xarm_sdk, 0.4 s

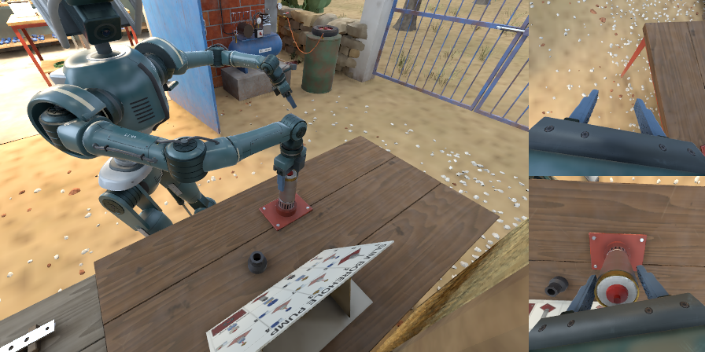R 575 -56 156, 0 -1 -100, 51 86 -1, 69. L 533 441 196, 47 20 -86, 40 -91 1, 64. Base. Camera 603 -638 725, -14 71 -69, 98 18 -1
right.set_servo_cartesian([574.8, -56.0, 156.2, -179.5, 0.3, 149.4])
right.set_gripper_position(531)
left.set_servo_cartesian([533.0, 440.5, 195.7, 179.4, -30.4, 24.1])
left.set_gripper_position(495)
base.move(0.0, 0.0, 0.0)

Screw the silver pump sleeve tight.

right.set_servo_cartesian([574.4, -55.6, 156.3, -179.8, -0.1, 195.7])
base.move(0.1, 0.1, 0.0)
